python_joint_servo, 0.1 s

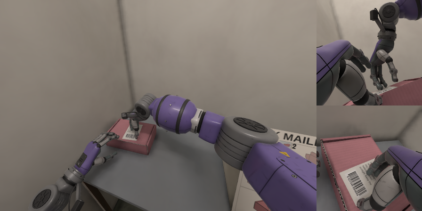R joints 110 -3 -86 65 67 -59 39, 562 194 94, -16 8 -98, 81 57 -9, 57, tips 15 13 124, 21 80 125, 2 89 126, -13 81 122. L joints 9 12 23 118 115 -35 -79, 461 245 108, 81 -43 -41, -44 3 -90, 60, tips 15 -9 125, 21 -84 126, 3 -84 126, -13 -84 122. Torso joints 372. Base. Head 9 31. Camera 191 13 494, 84 13 -52, 15 -99 0
right.servo_j([1.921, -0.047, -1.500, 1.137, 1.165, -1.023, 0.684])
right.gripper.move(0.057)
right.move_thumb(0.015, 0.013, 0.124)
right.move_index(0.021, 0.080, 0.125)
right.move_middle(0.002, 0.089, 0.126)
right.move_ring(-0.013, 0.081, 0.122)
left.servo_j([0.149, 0.203, 0.396, 2.066, 2.006, -0.609, -1.384])
left.gripper.move(0.060)
left.move_thumb(0.015, -0.009, 0.125)
left.move_index(0.021, -0.084, 0.126)
left.move_middle(0.003, -0.084, 0.126)
left.move_ring(-0.013, -0.084, 0.122)
torso.move(0.372)
base.move(0.000, 0.000, 0.000)
head.move(0.151, 0.549)

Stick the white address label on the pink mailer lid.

right.servo_j([1.909, -0.058, -1.506, 1.113, 1.191, -1.032, 0.662])
right.gripper.move(0.053)
right.move_middle(0.004, 0.080, 0.126)
left.servo_j([0.153, 0.204, 0.398, 2.062, 2.009, -0.611, -1.383])
left.move_index(0.021, -0.085, 0.126)
left.move_middle(0.004, -0.085, 0.126)
torso.move(0.371)
head.move(0.154, 0.549)
